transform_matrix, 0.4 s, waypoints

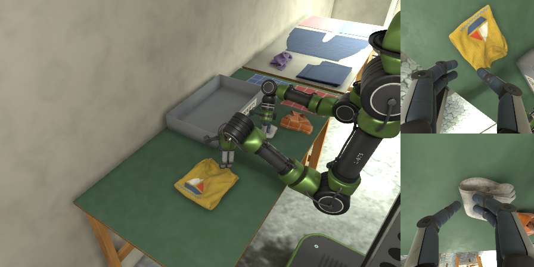R 543 -191 35, 3 -13 -99, 28 -95 13, 20, tips 0 -19 145, 12 18 147, -12 18 147. L 504 252 222, 17 0 -99, 70 -71 12, 35, tips 0 27 146, 12 -26 146, -12 -25 147. Base. Camera 53 947 1004, 49 -61 -62, -80 -59 -4
right matrix: 0.959 0.281 0.033 0.543 0.283 -0.951 -0.127 -0.191 -0.004 0.131 -0.991 0.035; gripper: 0.020; thumb: 0.000 -0.019 0.145; index: 0.012 0.018 0.147; middle: -0.012 0.018 0.147
left matrix: 0.696 0.697 0.169 0.504 0.707 -0.707 0.001 0.252 0.120 0.119 -0.986 0.222; gripper: 0.035; thumb: 0.000 0.027 0.146; index: 0.012 -0.026 0.146; middle: -0.012 -0.025 0.147
base: 0.000 0.000 0.000

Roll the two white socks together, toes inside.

right matrix: 0.960 0.279 0.034 0.543 0.281 -0.951 -0.127 -0.191 -0.003 0.131 -0.991 0.022; gripper: 0.021; thumb: 0.000 -0.020 0.145
left matrix: 0.697 0.698 0.168 0.504 0.708 -0.707 0.001 0.252 0.119 0.118 -0.986 0.222; thumb: 0.000 0.026 0.145; index: 0.012 -0.025 0.147
